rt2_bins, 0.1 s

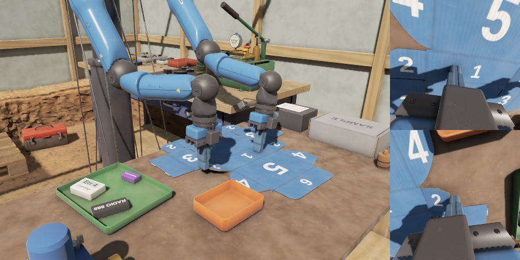R 583 -171 35, 0 -1 -100, -15 -99 1, 0. L 621 72 15, -2 -17 -99, -13 -98 17, 0. Base. Camera 1081 -766 440, -62 70 -36, 75 66 0

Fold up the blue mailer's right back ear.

0 128 133 135 128 128 128 255 128 128 128 128 128 128 255 128 128 128
